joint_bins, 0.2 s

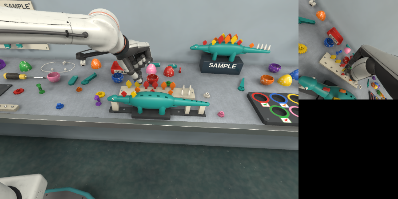R joints 61 2 102 18 43 -82, 417 -500 101, -1 -34 -94, 97 -24 8, 0, tips 21 57 176, 23 76 178, 9 62 93, -14 58 83, -30 58 75. Torso joints 261. Base. Camera -174 -465 491, 75 -10 -65, -12 -99 1

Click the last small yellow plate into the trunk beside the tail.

141 139 107 127 144 115 1 128 128 128 128 128 128 128 129 127 128 129 127 128 128 127 128 128 128 128
